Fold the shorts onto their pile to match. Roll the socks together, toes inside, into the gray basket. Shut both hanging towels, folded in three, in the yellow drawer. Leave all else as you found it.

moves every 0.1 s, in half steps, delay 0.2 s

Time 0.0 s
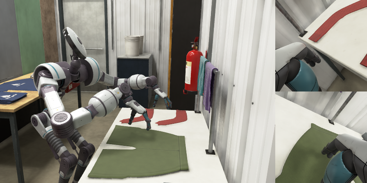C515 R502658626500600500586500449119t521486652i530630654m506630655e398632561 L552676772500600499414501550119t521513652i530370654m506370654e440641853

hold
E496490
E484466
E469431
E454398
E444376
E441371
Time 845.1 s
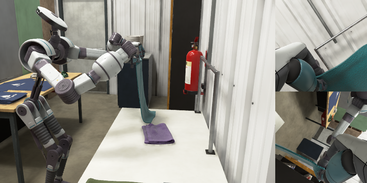C515 R498563687563528572423517561000t519550653i531563655m506562653e399594592 L504562736548588493413548511000t521455654i530438655m507438653e434574847

R462544499496496502500e470526490 L464544507502498508500e486508516
R464544501498496502500e470522488 L464542507502498508500
R466540499498496502500 L468540507502498508500
R468542499496496502500 L470540507502500508500
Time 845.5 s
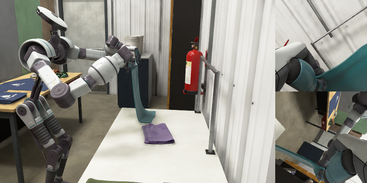C515 R490572688561530573421517559000t519550653i531563655m506562653e393599590 L496570737543590494411544512000t521455654i530438655m507438653e431576849

R470538499 L474538506502500506500
R472540500496498502500 L474538508500500506500
R474538500 L476536508500498506500
R476536498498498502500 L478536506
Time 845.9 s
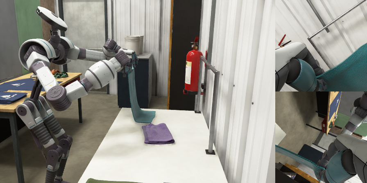C515 R484580689559531574420517557000t519550653i531563655m506562653e387602587 L490578737539592495409539512000t521455654i530438655m507438653e429579851

R478536498498498502500 L480536506502500504500
R480534498498498502500 L482534506502500506500e490506510
R482530500496498502500 L486530506
R484528498 L486526506500498504500
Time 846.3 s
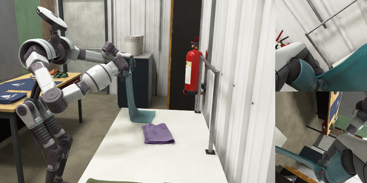C515 R479587689558533575419516556000t519550653i531563655m506562653e382605586 L485586738536593495408537512000t521455654i530438655m507438653e427583853

R490520496 L490518504
hold
L502502502502500500500
hold
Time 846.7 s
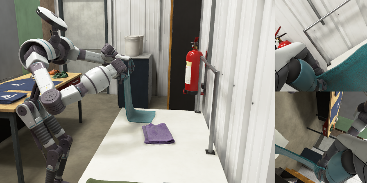C515 R476591690557534575418516555000t519550653i531563655m506562653e380607585 L483590739534594495407535512000t521455654i530438655m507438653e425584854

hold
hold
R498500496
hold
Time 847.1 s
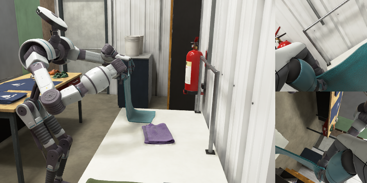C515 R477591690557534575418516555000t519550653i531563655m506562653e380607585 L483590738534594495407535512000t521455654i530438655m507438653e425584854

hold
hold
hold
hold
R512500494500502502500 L512498502500500502500
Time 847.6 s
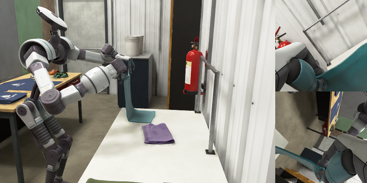C515 R476591690557534575418516555000t519550653i531563655m506562653e380607585 L483590738534594495407534512000t521455654i530438655m507438653e425584854

R522500492500504504500 L526500500
R532502493500506506500 L534500499500498504500
R534504493500508508500 L536502499500498504500
R536504493502508508500 L538502499502500504500
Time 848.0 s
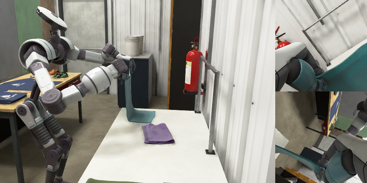C515 R479591689557534574418514556000t519550653i531563655m506562653e381607585 L486590738533594495407534512000t521455654i530438655m507438653e425584854

R536504493502508508500 L540502499502500504500e510492492
R538504491502508508500 L542502499
R540504491500510508500 L544504499500498504500
R544506491502510510500 L546506497500500504500
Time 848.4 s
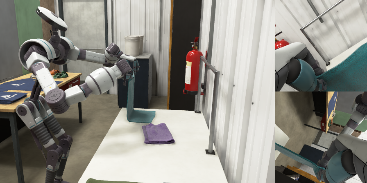C515 R486592688559536572420509560000t519550653i531563655m506562653e385607588 L493591737530595496406530512000t521455654i530438655m507438653e428584851

R546506491502510510500 L550506497500500504500
R548508491502510510500 L552508499500500504500
R548508491502512510500 L552510497500498504500
R550512489502512512500 L554510497502498504500e514494480
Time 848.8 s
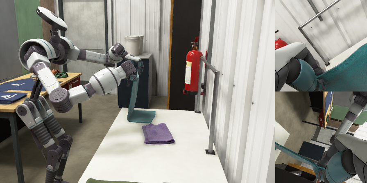C515 R495593687560539570423503564000t519550653i531563655m506562653e389606591 L502592736527596496405527513000t521455654i530438655m507438653e430584848

R552516489504512512500 L556514497502500504500e514494480
R556516489504514512500 L558514497500500504500e514496478
R556522489504514512500 L560522497500500506500e514504476
R558520489504514512500t506533485 L560520497500500506500e516502474
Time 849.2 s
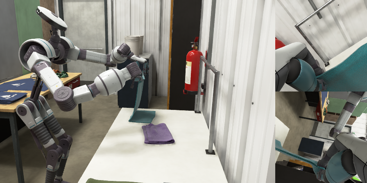C515 R506596686562541567428495569000t519550653i531564655m506562653e394606595 L512594735524597497404524513000t521455654i530438655m507438653e433583844

R556524489504514512500 L560522497502498506500e516502472
R556526489504516512500 L558524497502498504500e514504472
R554524489504516512500 L558524495500500504500e514502472
R552528489504516514500 L556528497500500504500
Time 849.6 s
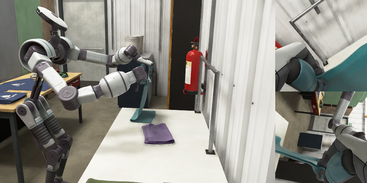C515 R517600685563545563435486575000t520550653i531564655m506562653e399606600 L524599733519598498403519513000t521455654i530438655m507438653e436584838

R550530491504514514500 L554530499500500504500
R550532491504516514500 L554532499502498504500
R550534491504516514500 L554536499502498504500
R548538491504516514500 L552538497502500504500
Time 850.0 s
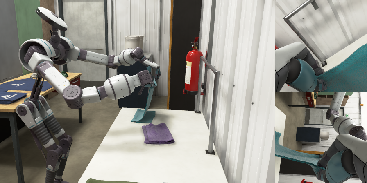C515 R528606683565548559444478580000t520550653i531564655m506562653e404606605 L534604732515599498402515513000t521455654i530438655m507438653e439585832

R546538489504516514500 L550540497500500504500
R544542491502518514500 L546542499500498504500
R544542491502516514500 L544542499500498504500e510504472
R540544493502516514500 L542542499502500504500e510502472
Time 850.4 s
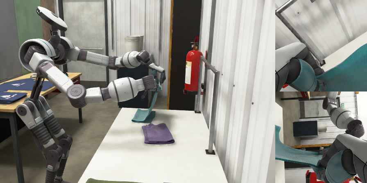C515 R537613682565553554455470584000t520550653i531564655m506562653e408606611 L544612731511599498402511513000t521455654i530438655m507438653e442586826

R538544491502516512500 L542542499502500504500e510504470
R536544493500514512500 L538544499e509508470
R536542493500514512500 L538544499500498502500
R534540493500514512500 L534544501500498504500
